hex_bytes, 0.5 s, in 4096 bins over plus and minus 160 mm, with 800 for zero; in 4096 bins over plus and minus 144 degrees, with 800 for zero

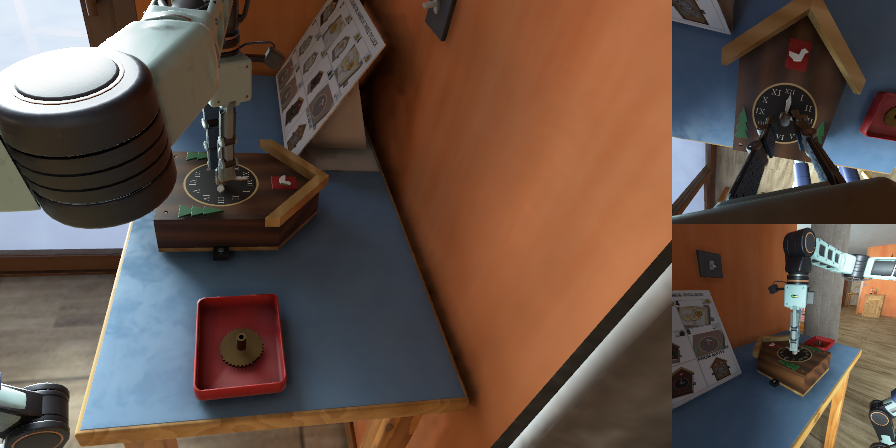R -129 432 609, 0 100 0, 59 -1 -81, 27. Camera 540, 9 66 75, 99 -13 0

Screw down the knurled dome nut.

8008008008017FD64FCD2
